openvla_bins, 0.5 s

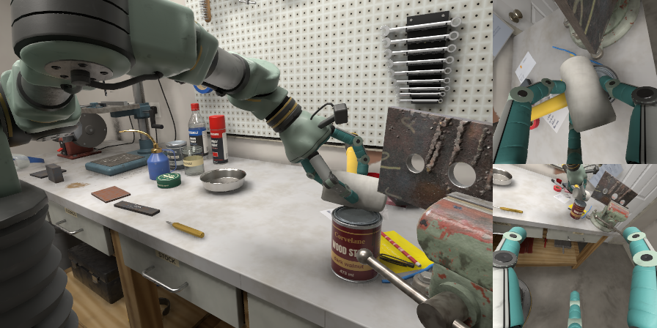R -235 42 223, 77 24 59, 51 33 -79, 142, tips 0 -82 147, 71 41 147, -71 41 147. L 180 30 533, 72 68 14, -25 45 -86, 53, tips 0 47 146, 24 -9 144, -27 -16 145. Camera 349, -6 -96 -28

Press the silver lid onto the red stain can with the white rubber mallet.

127 128 128 128 128 128 255 128 128 128 128 128 128 128 128 128 130 139 130 128 128 127 68 128 128 128 128 126 130 128 129 127
